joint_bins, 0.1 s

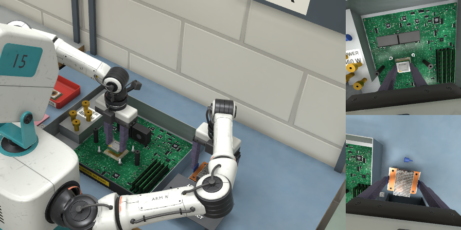R joints 112 52 -107 85 -76 91 -150, 511 -331 32, 0 1 -100, 3 -100 -1, 113. L joints 124 4 -115 89 -54 73 73, 420 -26 38, 0 0 -100, 2 -100 0, 45. Torso joints 217. Base. Camera -529 -819 1265, 64 40 -66, 58 -81 7

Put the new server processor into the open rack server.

128 128 128 128 128 128 128 205 128 128 128 128 128 128 128 69 128 128 128 128
